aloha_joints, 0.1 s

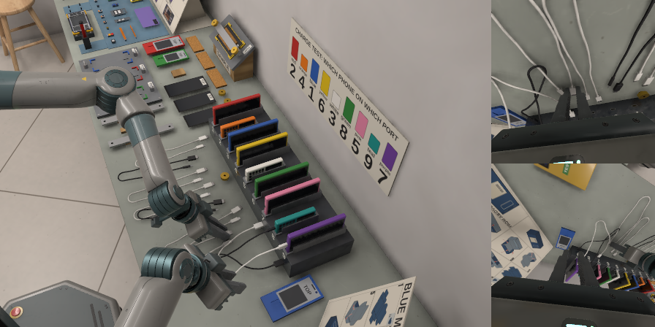R joints 96 75 -97 125 -110 62 -140, 593 -373 210, 51 14 -85, -26 96 0, 25. L joints 78 -1 -106 86 -134 74 -84, 655 -129 17, 52 -3 -85, 7 100 0, 15. Torso joints 741. Base. Camera 435 -801 1122, 26 60 -75, 92 -40 0
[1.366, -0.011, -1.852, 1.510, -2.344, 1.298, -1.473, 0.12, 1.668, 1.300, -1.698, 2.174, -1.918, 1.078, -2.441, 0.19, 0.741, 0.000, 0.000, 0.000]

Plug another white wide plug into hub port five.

[1.387, -0.003, -1.841, 1.533, -2.325, 1.314, -1.475, 0.00, 1.669, 1.301, -1.698, 2.174, -1.918, 1.079, -2.440, 0.19, 0.741, 0.000, 0.000, 0.000]
